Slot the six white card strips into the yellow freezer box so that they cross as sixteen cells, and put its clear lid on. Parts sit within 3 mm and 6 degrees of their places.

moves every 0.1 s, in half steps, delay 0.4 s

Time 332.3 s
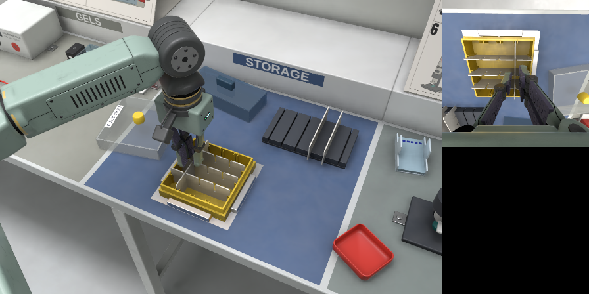C548 R481650381500600500410500543014e405600334

R567468524
R596482533
R614494539
R616500539
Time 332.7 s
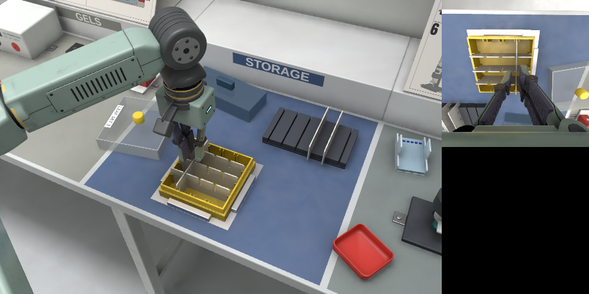C548 R483645382500600500410500543014e406599335

R618500540
R622500541
R621502543
R617504542
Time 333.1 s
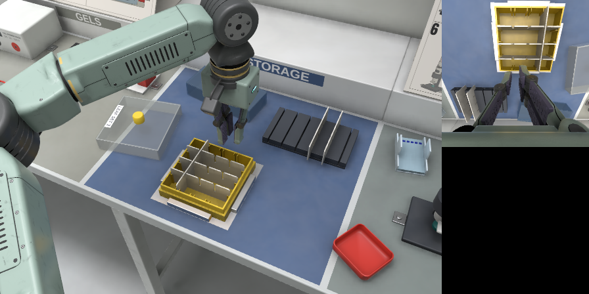C548 R504642389500600499410500543014e423595345

R605508538
R586514529
R555522520
R524534511
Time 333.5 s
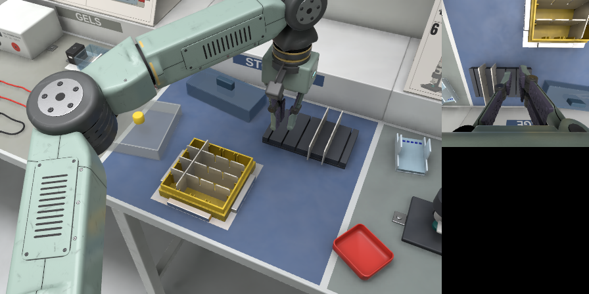C548 R529642398499600499410500543014e449595352

R506540505
R502536501
R500522500
R499510502
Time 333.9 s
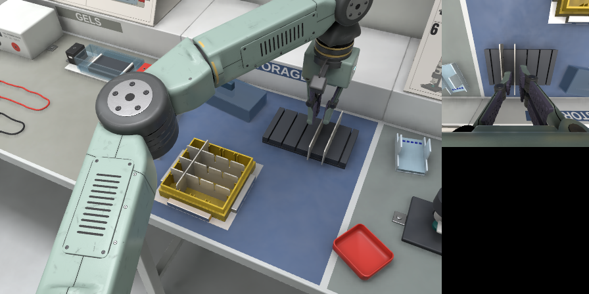C548 R545645403499600499410500543014e471596353

hold
R500500500500502500500
hold
hold
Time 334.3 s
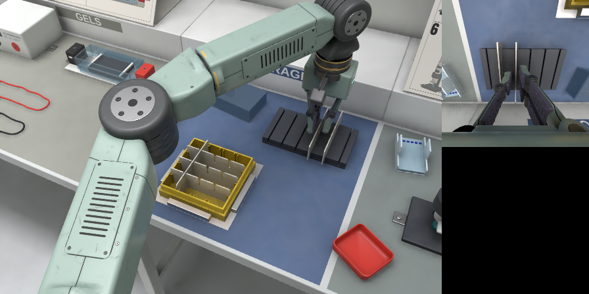C548 R545651403500600500410500543014e470600353

R500500500500500500486
hold
hold
hold
hold
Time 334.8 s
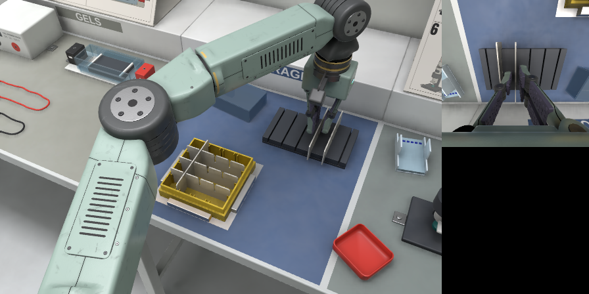C548 R545652403500600500410500544014e470600353

hold
hold
hold
R500498500
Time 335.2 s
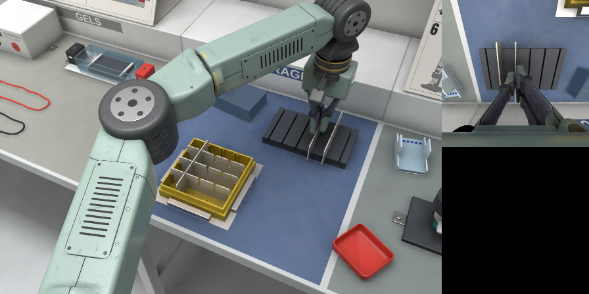C548 R545652403500600500410500544002e470600353

R500488500
R500474500
R500452500
R498434499
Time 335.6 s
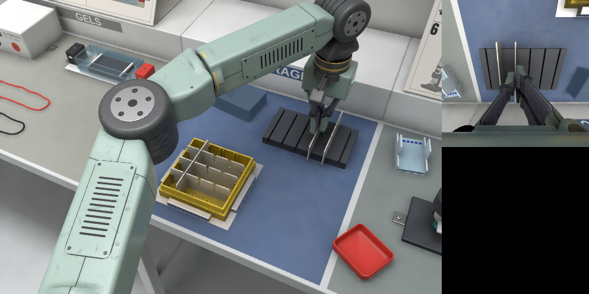C548 R545652403500600500410500544001e470600353

R489432494
R474448488
R443464476
R417478464
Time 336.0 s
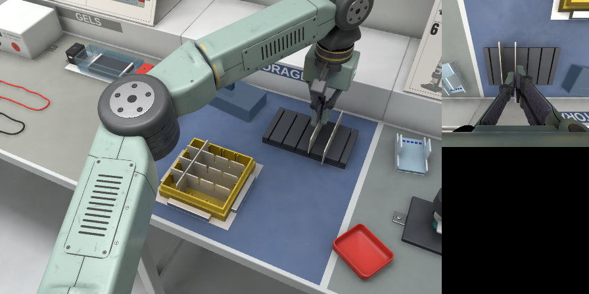C548 R545644403500600500410500544001e471597353

R399488455
R393496453
R391500451
R389502450497498500500
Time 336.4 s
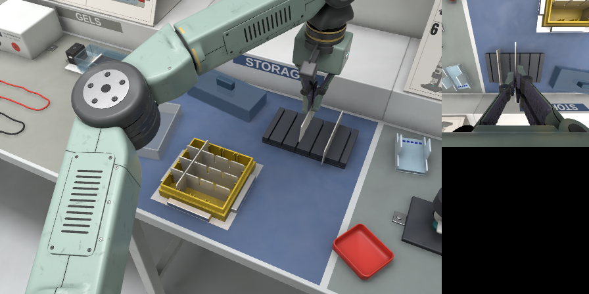C548 R537634399500600501410499544001e465591352

R388504449
R392506450
R405514457
R423522466
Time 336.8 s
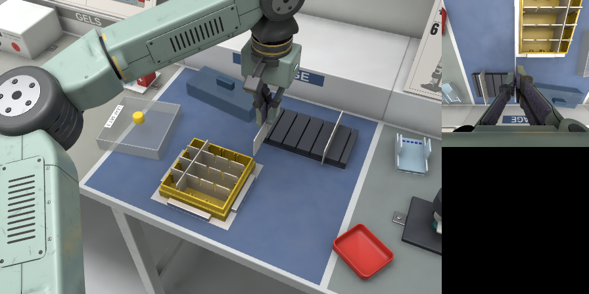C548 R514633389500600501410500544001e439590349

R451530478
R479528489
R494518498
hold
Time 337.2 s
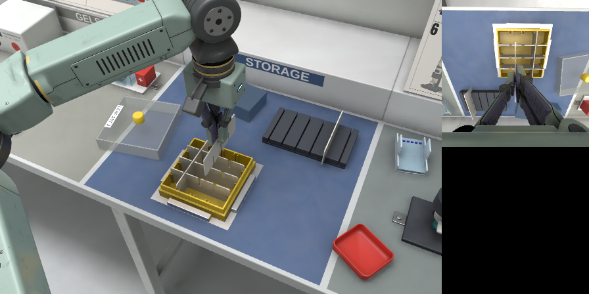C548 R493635380500600501410500543001e416592340

R500500500
hold
hold
R500502500
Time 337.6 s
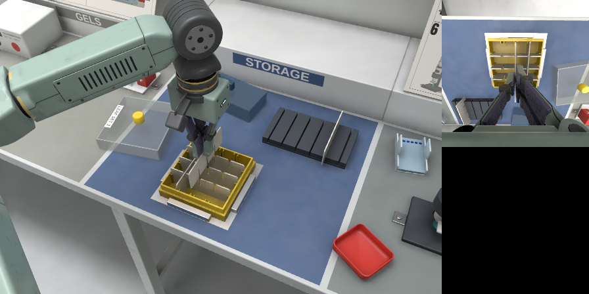C548 R489639378500600500410500543001e410595337

R499506502
R499510502
R500512500
R500514500
R500516500
R500520500
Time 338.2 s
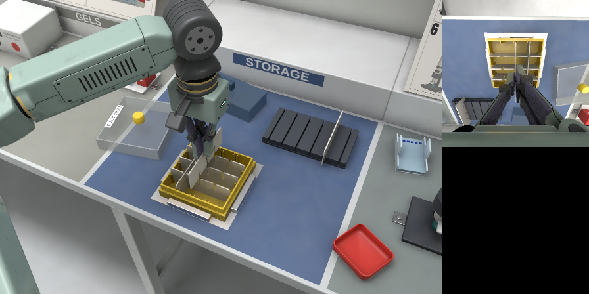C548 R489640378500600500410500543001e410595337

R500522500
R500522500
R500520500
R500518500
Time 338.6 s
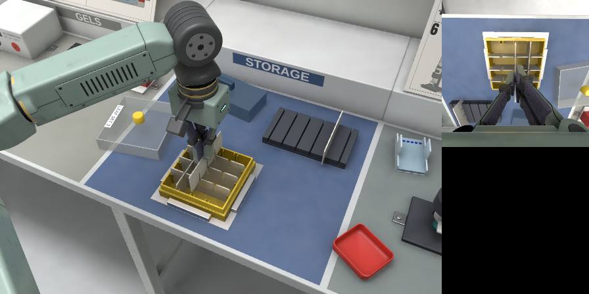C548 R489643378500600500410500543001e409596337

R498516499
R498510499
R500506500
hold
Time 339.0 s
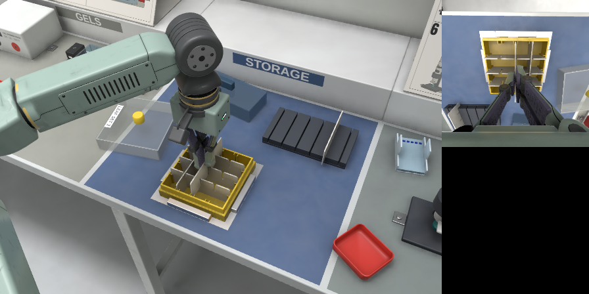C548 R489647378500600500410500543001e409599337

hold
hold
R500500500500500500510
R500500500500500500508
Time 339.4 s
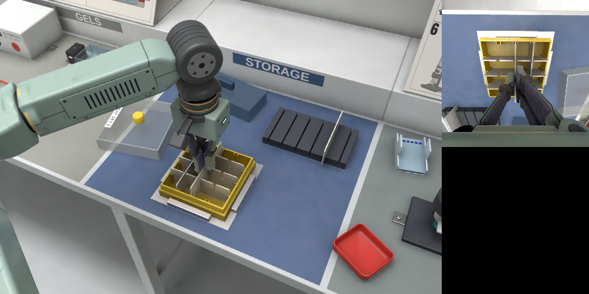C548 R488650378500600500410500543001e408600337

hold
hold
R500494500
R500482500
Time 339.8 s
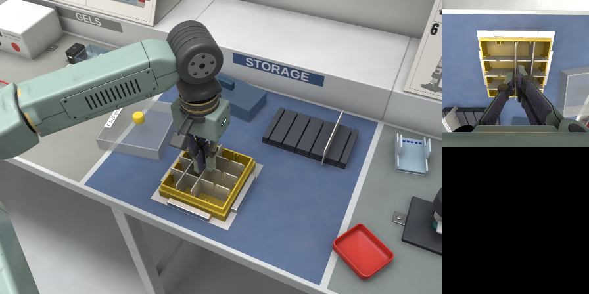C548 R488650378500600500410500543009e408600337

R514468505
R536464512
R567470524
R596482533
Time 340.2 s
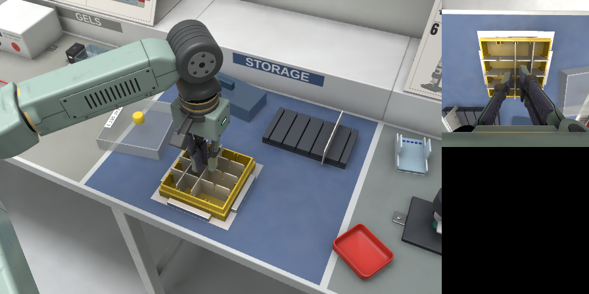C548 R488649378500600500410500543014e409600337

R615492541
R620498541
R620500541
R621502543
